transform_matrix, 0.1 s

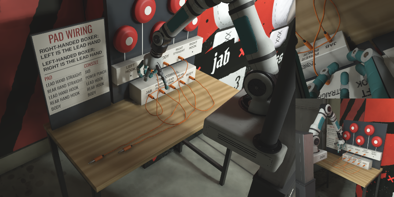R 636 9 202, 34 2 -94, 93 14 34, 104, tips 0 -119 127, 19 -6 146, 18 25 147, -18 25 147, -19 -6 147. Base. Camera -245 955 942, 56 -61 -56, -73 -68 1
matrix: -0.139 0.930 0.339 0.636 0.990 0.141 0.019 0.009 -0.030 0.338 -0.941 0.202; gripper: 0.104; thumb: 0.000 -0.119 0.127; index: 0.019 -0.006 0.146; middle: 0.018 0.025 0.147; ring: -0.018 0.025 0.147; little: -0.019 -0.006 0.147
base: 0.000 0.000 0.000

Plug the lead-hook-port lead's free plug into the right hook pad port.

matrix: -0.317 0.889 0.330 0.617 0.947 0.313 0.068 0.070 -0.043 0.334 -0.942 0.197; index: 0.019 -0.007 0.146; middle: 0.018 0.024 0.147; ring: -0.018 0.024 0.147
